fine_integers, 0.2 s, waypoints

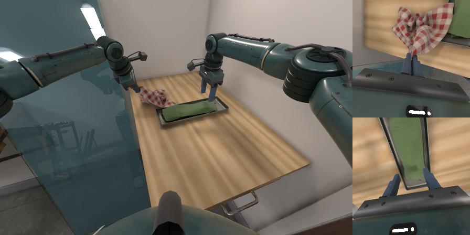R 635 -160 913, 2 0 -100, 95 30 2, 61. L 657 152 935, 41 -15 -90, -89 -27 -36, 4. Base. Head -2 42. Camera 113 -3 1248, 74 -3 -67, -4 -100 0
63510,-15997,91276,18531,25182,268,6069,65735,15153,93526,-23081,18095,-6404,384,0,0,0,-366,7314

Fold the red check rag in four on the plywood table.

63536,-15999,91333,18528,25179,270,6069,65572,13868,97162,-22125,17811,-7619,611,-11,20,3,-370,7314
